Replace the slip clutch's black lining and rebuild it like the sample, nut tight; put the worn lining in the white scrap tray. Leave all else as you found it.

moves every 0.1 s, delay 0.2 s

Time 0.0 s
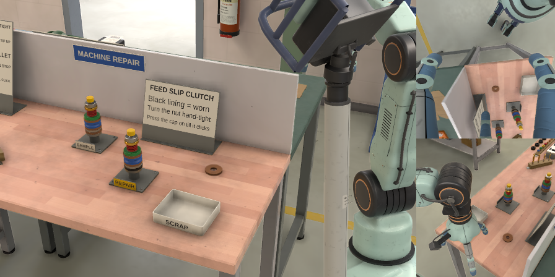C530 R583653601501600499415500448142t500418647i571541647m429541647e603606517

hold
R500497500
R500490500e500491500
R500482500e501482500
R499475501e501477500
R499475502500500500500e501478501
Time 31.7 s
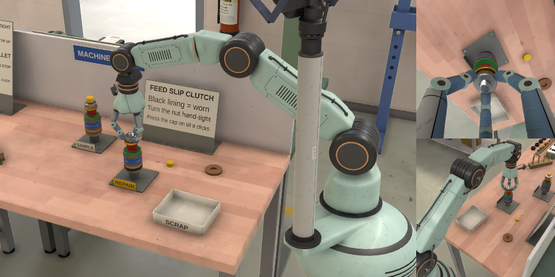C530 R438710611500600499599500513034t500474647i521512647m479513647e518631580

R500500500500496500500
R500499500500477500500
R500499500501457500500
R500499500501447500500
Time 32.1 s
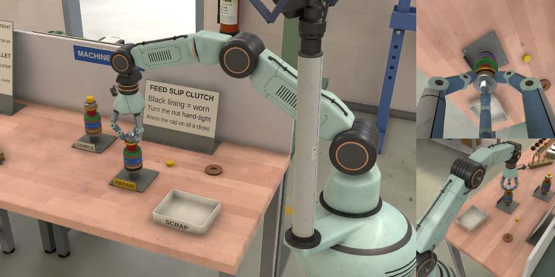C530 R437711611500600499596500528033t500475646i520512646m479512646e517631580

R501499500500445500500
R501499500500445500500
R501498500501445500500
R501498500501446500500
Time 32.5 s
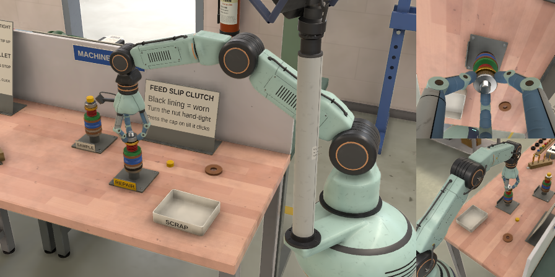C530 R437711611501600500536500593033t500475646i521512646m479512646e517631580

R501498500500445500500
R501498500500444500500
R501498500500444500500
R501498500501444500500
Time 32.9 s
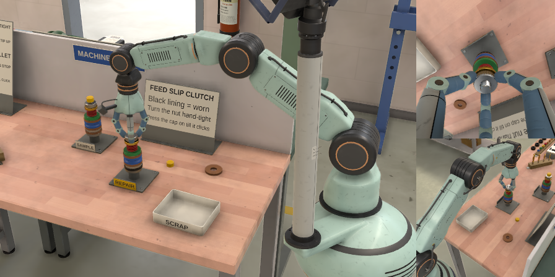C530 R437711611501600500466500594033t500475646i521512646m479512646e517631580

R501498500501446501500
R501498500500445501500
R501497501500445500500
R500497501501444500500t500516493i481486489
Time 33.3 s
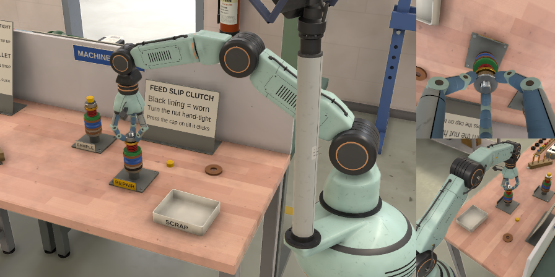C530 R437710611500600500404500527033t500476646i521513646m479513646e518631580

R500497500501445500500
R501497500501445501500
R501497501501446501500
R501497501501444500500
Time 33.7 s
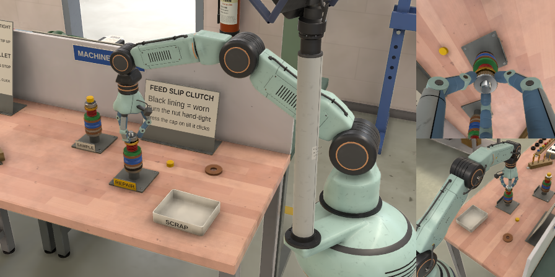C530 R437710611499600500415500448033t500476646i521513646m479513646e518630580

R500497500501444500500
R500497500500445500500
R501497500500446500500
R501497501501445501500
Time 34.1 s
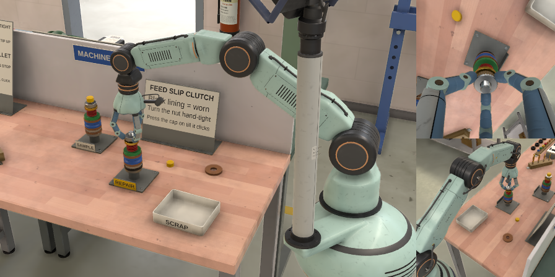C530 R437710611500600500482500402033t500476646i521512646m479513646e518631580

R501497501501445501500
R500496500501445500500
R500496500500449500500
R501497500500469500500
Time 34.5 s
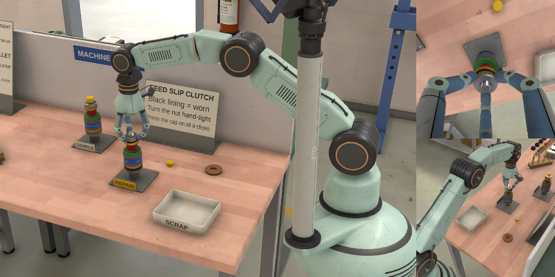C530 R437710611500600500552500415033t500476646i521512646m479513646e518631580

R501497500500489501500
hold
R500497501500500500500
hold
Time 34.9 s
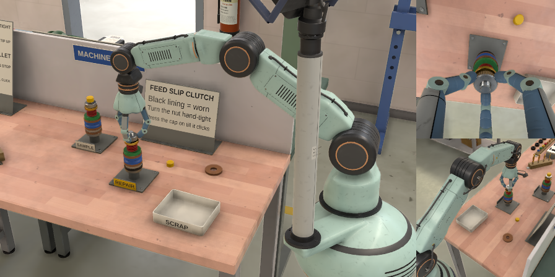C530 R437710611500600499574500432033t500476646i521512646m479512646e518631580

hold
R501497500t500512495i485490492m516490492
R501498500t500504499i495496498m506496498
R500498500500505500500t500499500i501501500m499501500
R500498500500512500500t500497500i503502500m497502500
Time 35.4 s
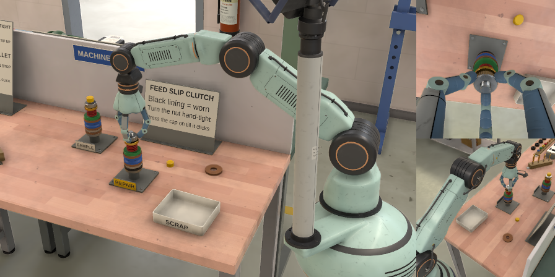C530 R437710611500600499574500432033t500475646i521513646m479513647e518631580

R501499500500526500500t500495500i504502500m496502500
R501500500499539500500t500493500i505503500m494502500
R500500500499548500500t500495500
R500500500500553500500m497501500
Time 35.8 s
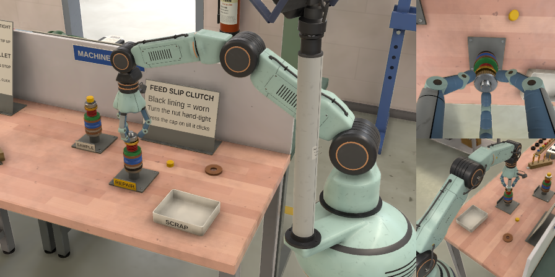C530 R438710611500600500551500414041t500471646i524514646m475515647e518630580

R500500500500555500500
R500500500499554500500
R500501500499555500500
R500501500499555499500
